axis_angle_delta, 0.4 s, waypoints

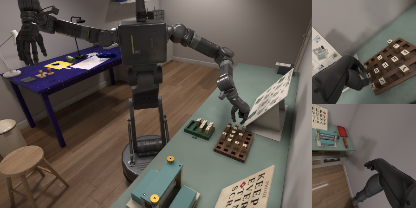R 394 -462 480, 0 0 -100, 100 0 0, 96, tips 15 -12 123, 21 106 124, 4 106 125, -13 107 122, -28 104 102. L 470 459 83, 0 0 -100, -67 -74 0, 10, tips 15 -29 124, 15 -64 126, 6 -44 74, -10 -40 66, -22 -39 59. Base. Camera 1251 -74 722, -85 10 -52, 13 99 -3

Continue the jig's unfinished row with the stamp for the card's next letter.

right position: 0.0 0.0 0.0; rotation: 0.63 0.78 -0.01 0.1
left position: 0.2 -0.1 -2.4; rotation: 0.75 -0.09 0.65 0.8; gripper: 1.0; thumb: 0.0 0.0 0.0; index: -0.1 0.0 0.0; middle: 0.0 0.0 -0.1; ring: 0.0 -0.1 -0.1; little: 0.0 0.0 0.0
base: 0.0 0.0 0.0
